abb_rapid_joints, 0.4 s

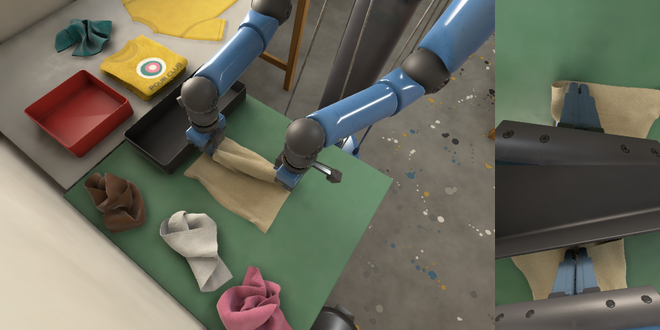R joints -7 10 84 0 -94 -83, 494 -166 821, -1 0 -100, -100 0 1, 6. L joints -22 7 88 0 -95 -68, 450 67 821, 0 0 -100, 100 0 0, 2. Torso joints 748. Base. Camera 763 158 1503, -38 -28 -88, -60 80 1
T_ROB_R: MoveAbsJ [-6.9,10.0,83.7,-0.1,-94.1,-83.4], vmax, fine, tool0;
T_ROB_R: g_MoveTo 6.1;
T_ROB_L: MoveAbsJ [-22.0,6.9,87.6,-0.1,-94.8,-67.8], vmax, fine, tool0;
T_ROB_L: g_MoveTo 2.3;
Set_torso [747.8];
Set_base [0.0,0.0,0.0];

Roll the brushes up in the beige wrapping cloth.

T_ROB_R: MoveAbsJ [-7.0,8.1,91.8,-0.1,-100.2,-83.3], vmax, fine, tool0;
T_ROB_R: g_MoveTo 3.3;
T_ROB_L: MoveAbsJ [-22.3,6.1,92.4,-0.2,-98.8,-67.5], vmax, fine, tool0;
T_ROB_L: g_MoveTo 3.8;
Set_base [-0.1,0.0,0.0];
